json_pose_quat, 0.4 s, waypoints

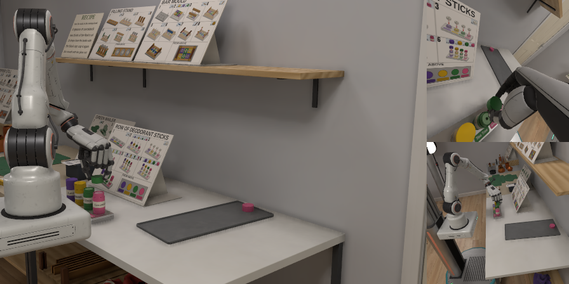R 384 326 148, 4 -3 -100, 68 -73 5, 22, tips 21 36 176, 21 95 177, 9 64 89, -14 60 80, -31 59 72. Base. Camera -337 -1416 626, 57 80 -19, 82 -58 1
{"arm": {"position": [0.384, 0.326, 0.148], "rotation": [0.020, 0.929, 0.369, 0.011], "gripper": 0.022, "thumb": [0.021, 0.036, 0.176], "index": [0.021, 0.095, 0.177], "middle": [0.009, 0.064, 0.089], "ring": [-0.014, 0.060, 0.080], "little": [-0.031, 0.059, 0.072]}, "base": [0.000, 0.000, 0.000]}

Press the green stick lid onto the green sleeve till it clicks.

{"arm": {"position": [0.357, 0.346, 0.134], "rotation": [0.018, 0.927, 0.374, 0.007], "gripper": 0.007, "thumb": [0.023, 0.056, 0.171], "index": [0.024, 0.077, 0.172], "little": [-0.030, 0.059, 0.073]}, "base": [0.001, 0.000, 0.000]}
